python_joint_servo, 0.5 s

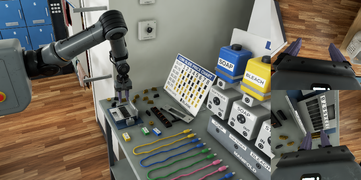R joints 39 132 -85 122 -44 9 89, 105 -609 93, 1 0 -100, 5 100 0, 31. L joints 33 -12 -12 74 -10 -109 27, 579 58 34, 0 0 -100, 0 100 0, 94. Torso joints 554. Base. Camera -916 -289 786, 80 -31 -51, -37 -93 -1
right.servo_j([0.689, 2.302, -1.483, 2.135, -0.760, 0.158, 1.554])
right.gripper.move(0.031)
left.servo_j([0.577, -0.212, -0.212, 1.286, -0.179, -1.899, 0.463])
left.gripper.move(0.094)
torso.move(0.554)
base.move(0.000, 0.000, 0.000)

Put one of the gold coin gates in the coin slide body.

right.servo_j([0.683, 2.265, -1.535, 2.153, -0.711, 0.100, 1.481])
right.gripper.move(0.000)
